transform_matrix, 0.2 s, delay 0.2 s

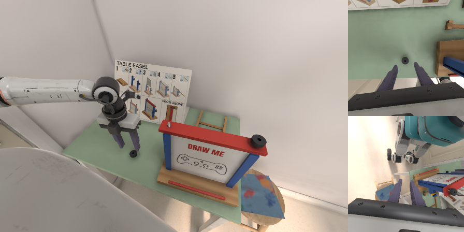R 356 -262 249, -22 39 -89, 16 92 36, 28. L 310 344 82, -2 -3 -100, 31 -95 2, 58. Base. Camera 141 41 544, 62 35 -70, 49 -87 0
right matrix: -0.963 0.160 -0.218 0.356 0.065 0.919 0.389 -0.262 0.263 0.361 -0.895 0.249; gripper: 0.028
left matrix: 0.952 0.307 -0.025 0.310 0.306 -0.952 -0.026 0.344 -0.031 0.017 -0.999 0.082; gripper: 0.058
base: 0.000 0.000 0.000

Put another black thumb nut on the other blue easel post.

right matrix: -0.968 0.129 -0.215 0.356 0.037 0.921 0.388 -0.265 0.248 0.368 -0.896 0.249
left matrix: 0.946 0.323 0.002 0.312 0.323 -0.946 -0.001 0.347 0.001 0.002 -1.000 0.061
